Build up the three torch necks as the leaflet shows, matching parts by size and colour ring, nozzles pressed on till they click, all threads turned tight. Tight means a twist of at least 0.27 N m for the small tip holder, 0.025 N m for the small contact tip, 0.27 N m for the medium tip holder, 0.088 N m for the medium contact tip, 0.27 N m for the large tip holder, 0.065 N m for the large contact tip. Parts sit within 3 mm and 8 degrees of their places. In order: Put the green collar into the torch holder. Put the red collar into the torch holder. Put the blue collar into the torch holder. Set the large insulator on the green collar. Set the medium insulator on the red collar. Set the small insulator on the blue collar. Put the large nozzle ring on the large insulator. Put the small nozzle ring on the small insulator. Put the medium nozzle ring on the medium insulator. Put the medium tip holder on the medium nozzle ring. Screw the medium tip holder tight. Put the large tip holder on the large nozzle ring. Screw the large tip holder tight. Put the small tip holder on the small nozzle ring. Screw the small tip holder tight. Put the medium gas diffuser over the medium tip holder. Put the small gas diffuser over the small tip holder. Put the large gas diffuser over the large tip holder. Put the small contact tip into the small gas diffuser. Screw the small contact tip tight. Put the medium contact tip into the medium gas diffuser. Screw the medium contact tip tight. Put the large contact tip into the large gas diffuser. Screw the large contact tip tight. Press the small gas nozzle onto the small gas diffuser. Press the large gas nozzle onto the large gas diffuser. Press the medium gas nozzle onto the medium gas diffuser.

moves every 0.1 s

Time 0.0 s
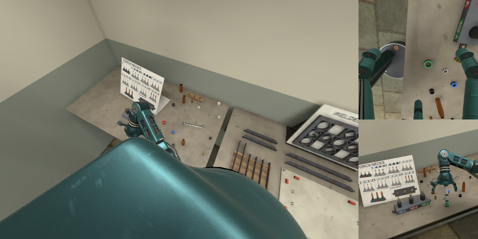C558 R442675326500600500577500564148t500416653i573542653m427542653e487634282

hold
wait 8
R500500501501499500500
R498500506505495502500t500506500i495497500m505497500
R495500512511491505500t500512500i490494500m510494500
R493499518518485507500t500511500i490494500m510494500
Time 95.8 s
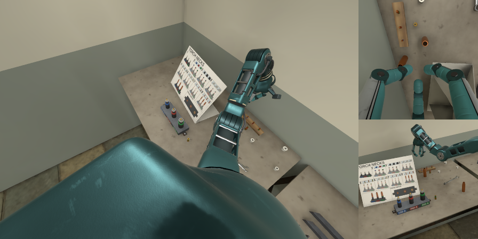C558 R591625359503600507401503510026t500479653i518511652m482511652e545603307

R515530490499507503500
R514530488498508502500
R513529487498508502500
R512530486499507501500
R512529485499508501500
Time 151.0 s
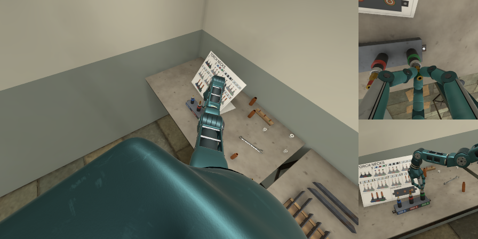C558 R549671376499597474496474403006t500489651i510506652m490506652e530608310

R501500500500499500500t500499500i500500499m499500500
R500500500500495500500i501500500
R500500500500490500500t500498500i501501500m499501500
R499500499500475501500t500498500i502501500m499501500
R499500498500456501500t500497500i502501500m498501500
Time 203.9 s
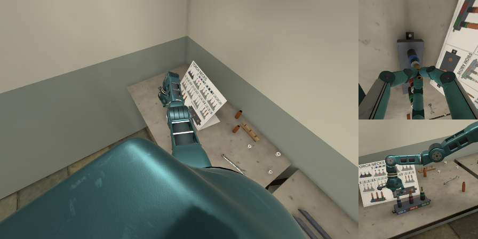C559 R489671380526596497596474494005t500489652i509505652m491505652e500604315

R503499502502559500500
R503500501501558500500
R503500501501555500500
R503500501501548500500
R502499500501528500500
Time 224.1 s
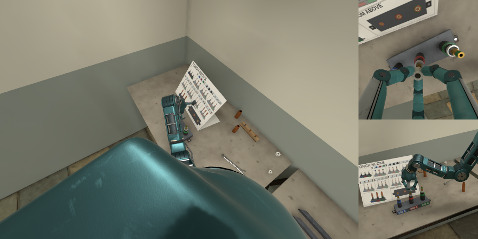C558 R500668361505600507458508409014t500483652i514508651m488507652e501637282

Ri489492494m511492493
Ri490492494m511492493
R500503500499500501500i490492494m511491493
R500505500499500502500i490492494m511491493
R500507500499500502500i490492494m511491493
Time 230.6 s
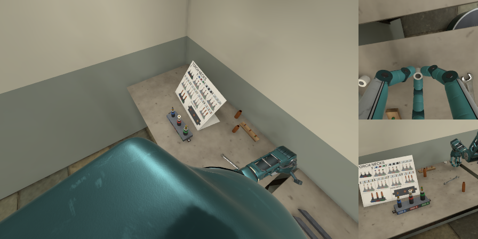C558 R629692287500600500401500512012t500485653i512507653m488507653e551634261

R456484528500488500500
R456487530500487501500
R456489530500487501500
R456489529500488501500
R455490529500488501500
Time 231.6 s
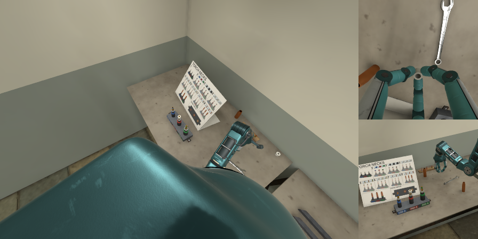C558 R583680317501600500405500467012t500485653i512507653m488507653e526643263

R456489530501488501500
R456489530500487501500
R456490530500487500500
R456490530500488500500
R456489529500488501500
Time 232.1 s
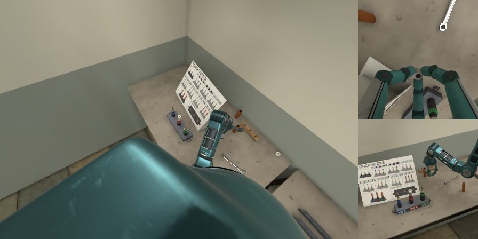C558 R557673335501600500417501444012t500485653i512507653m488507653e520642269

R456489529500487501500
R456489529500487501500
R456490529500488501500
R456490530501488501500
R456489530501487501500
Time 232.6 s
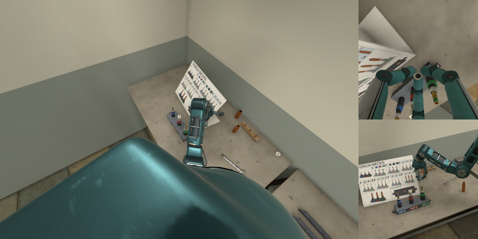C558 R533668351500600500432500426012t500485653i512507653m488507653e514639279

R456489529500487500500
R456489529500488500500
R455490529500488501500
R455491529500487501500
R455492530501487501500
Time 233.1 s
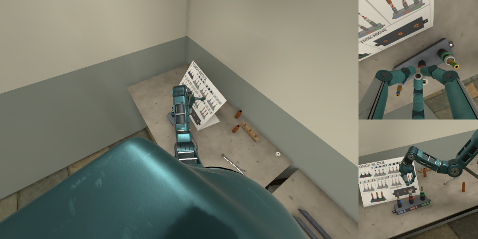C558 R511663366500600499450500414012t500485653i512507653m488507653e505631292

R456495529501488501500
R459498527501488500500
R470504520501491500500
R481509512500495501500
R492507505500498501500
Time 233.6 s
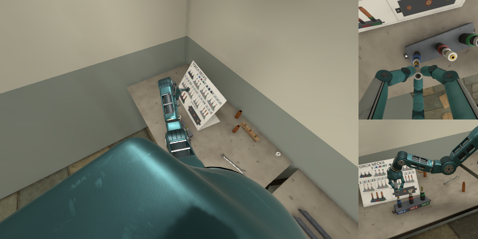C558 R491662379500600500468500405012t500485653i512507653m488507653e497622300

R499502502
R501500500501500500500t500506497i491495495m509496495
hold
R500501499501500500500t500507496i489494494m511495494
R500504498506500498500t500510495i486493492m514493492
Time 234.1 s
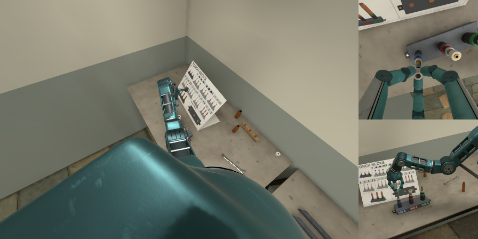C558 R489664380500600500469500405012t500485652i512507652m489507652e497623300

R499508496510500496500i486492492m514493492
R498508496511500496500m514493492
R499506497509500497500m514493492
R500504499505500498500m514493492
R500503500i485492492m514493492
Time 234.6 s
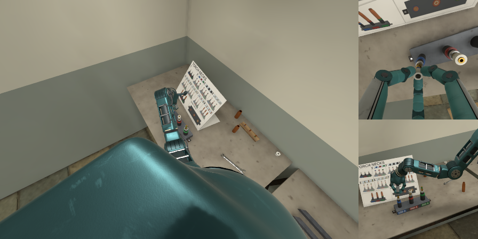C558 R489667379506599516470517406011t500485652i512507652m489506652e496630292

R500502502i485492492m514493492
R501501503499500500500i485492491m514493492
R501500503495500502500i485492491m514493492
R501501502492500503500i486492492m514493492
R501501502m514493492
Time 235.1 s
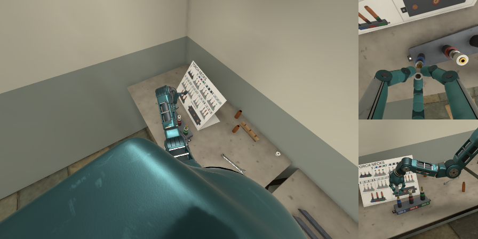C558 R489668380504599510469510405011t500485652i512507652m489506652e496627295

R501501502498500501500m514494492
Rm514494492
Rm514494492
R501500501500500500500m514494492
R501502501498500500500m514494492
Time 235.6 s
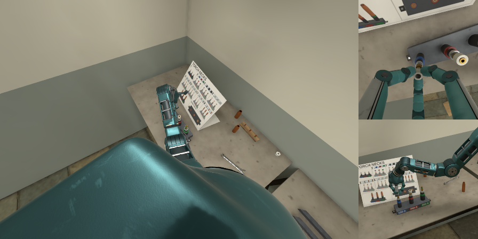C558 R489668380503600508469508405011t500485652i512507652m489506652e497626296

R501505502496500501500i485493492m514494492
R500508501496500501500i485493492m514494493
R500509501t500507497i489494494m511495495
R500507501t500502499i496498498m504498498
R500504500t500499500i501500500m500500499
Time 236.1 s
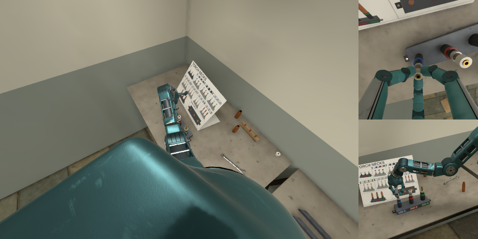C558 R489671380502600503469503405012t500485652i512507652m488507652e497625298

Rt500499500m499501500
Rt500498500i501501500m499501500
Rt500498500i502501500m498501500
Rt500495500i506503500m494503500
hold
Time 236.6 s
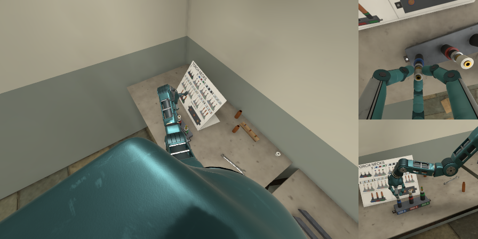C558 R489672380502600503469503405019t500481652i515509653m485508652e497625298

hold
R501490500
R503481498500501501500t500498500i502501500m497502500
R514479490500505501500t500496500i503502500m496502500
R527484481500510501500
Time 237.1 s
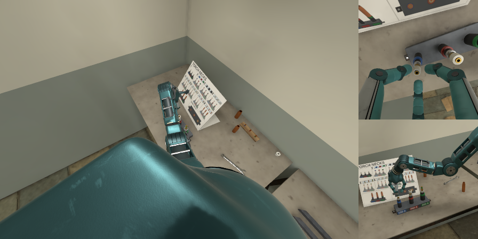C558 R492666378501600503466503406030t500477652i520512653m480512652e498626297

R538490474500514501500
R543494470500516501500
R545498469500517501500
R545501469501517500500
R545502469501517500500
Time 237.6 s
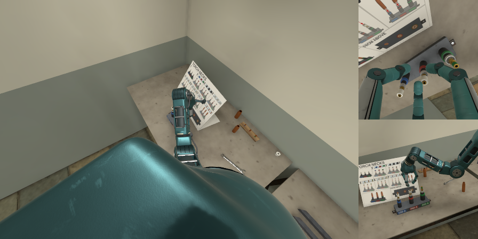C558 R514663363500600505441504420034t500475652i522513653m478513652e506635286

R545502468500517500500
R545503468500517501500
R545503469501517501500
R543502470501517500500
R540502471500516500500
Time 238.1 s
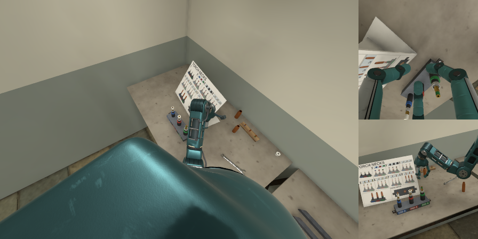C558 R538664346500600507418505443035t500475652i522513653m478513652e514640275

R531502478500512500500
R522501485500508499500
R511501493500504499500
R503501498
hold
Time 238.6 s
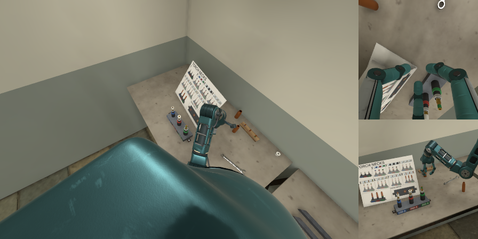C558 R548665338501600508411505454035t500475652i522513653m478513652e517642271

hold
B501500499
B509500489
B522499472
R503501501 B535499455
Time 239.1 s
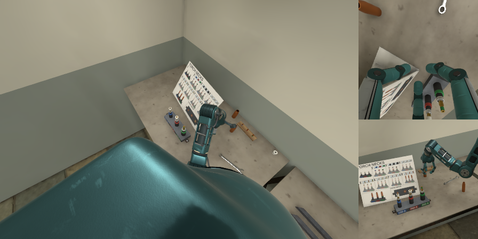C558 R549664339502600508411506454035t500475652i522513653m478513652e519642272

R506502503 B544498445
B547498441
R503501501 B543498446
B532499460
B517499479
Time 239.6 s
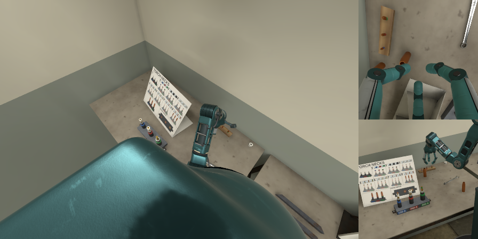C559 R548665338501600507411504454035t500475652i522513653m478513652e517642270

hold
R494497497
hold
hold
R503502502
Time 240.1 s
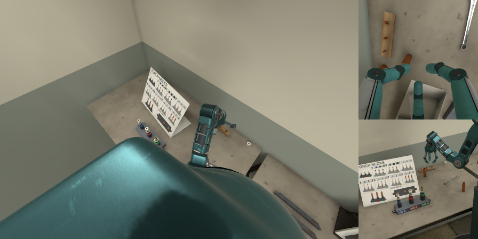C558 R548664338502600508411505454035t500475652i522513653m478513652e518642271

hold
hold
hold
R506496498500502500500
R517494496500506500500
